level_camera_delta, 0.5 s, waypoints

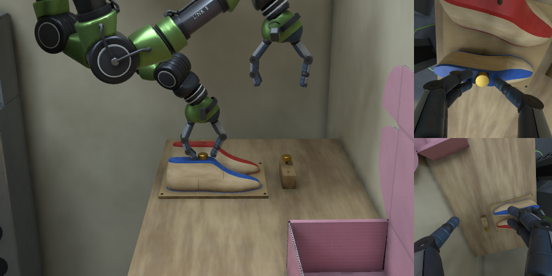R 161 322 1280, 0 100 0, -97 0 23, 85, tips 0 -52 146, 12 51 147, -12 51 146. L -20 557 1443, 1 100 0, 100 -1 7, 37, tips 0 27 145, 12 -26 147, -12 -26 147. Base. Camera 669, -1 34 94, 100 2 0

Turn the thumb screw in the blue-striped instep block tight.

R500500500500500500499t500500500i500500500m500500500 L499491500500444500501t500501500i500499500m500500500 B500500500
